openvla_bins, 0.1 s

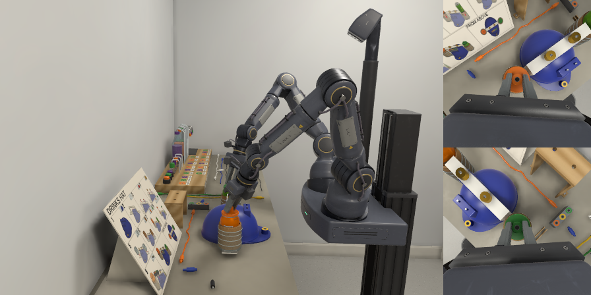R 38 147 1589, -31 94 -11, -74 -17 66, 23. L 30 206 1298, -36 79 50, 67 -15 72, 23. Base. Camera 648, 2 -98 -22

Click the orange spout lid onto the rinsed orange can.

128 128 128 128 128 128 38 128 129 128 128 128 128 39 128 128 128
